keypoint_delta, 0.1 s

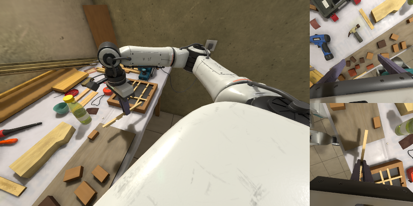R -136 378 318, 0 100 -1, -71 1 70, 9. L -415 235 -144, 0 100 1, 68 0 73, 128. Base. Camera 461, 0 71 70, 100 0 0

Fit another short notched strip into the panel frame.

R503500547489500505511500499 L500500500
